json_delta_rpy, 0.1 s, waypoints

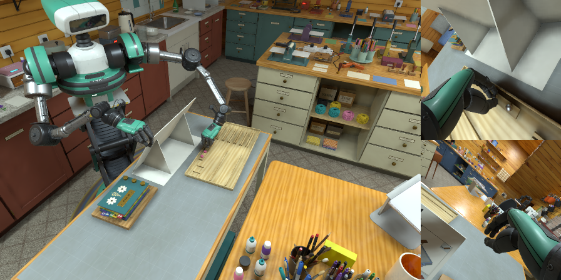R 520 77 289, 31 27 -91, 66 62 41, 4, tips 15 37 124, 23 56 126, 6 56 126, -10 40 66, -21 39 60. L 381 446 36, 1 2 -100, -9 100 1, 5, tips 15 -35 125, 24 -56 125, 7 -55 125, -10 -41 57, -22 -41 52. Base. Camera 1383 -160 977, -67 41 -61, 52 86 1

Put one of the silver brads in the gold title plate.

{"right": {"position": {"x": -0.1, "y": 0.0, "z": -0.4}, "rotation": {"roll": 0.2, "pitch": 0.2, "yaw": -0.1}, "grip": 0.05, "thumb": {"thumb_x": 0.0, "thumb_y": -0.2, "thumb_z": 0.2}, "index": {"index_x": 0.0, "index_y": -0.7, "index_z": -0.1}, "middle": {"middle_x": 0.0, "middle_y": -0.8, "middle_z": -0.1}, "ring": {"ring_x": -0.1, "ring_y": 0.3, "ring_z": -0.4}, "little": {"little_x": 0.2, "little_y": -0.8, "little_z": -1.2}}, "left": {"position": {"x": 0.0, "y": 0.0, "z": 25.0}, "rotation": {"roll": 0.1, "pitch": 0.5, "yaw": -0.6}, "grip": 0.00, "thumb": {"thumb_x": 0.7, "thumb_y": -10.0, "thumb_z": -3.2}, "index": {"index_x": -1.2, "index_y": 5.1, "index_z": -1.7}, "middle": {"middle_x": -0.4, "middle_y": 5.6, "middle_z": -2.9}, "ring": {"ring_x": 0.0, "ring_y": -0.6, "ring_z": -1.4}, "little": {"little_x": 0.5, "little_y": 0.3, "little_z": 0.2}}, "base": {"forward": 0.1, "left": -0.3, "turn_left": 0.0}}
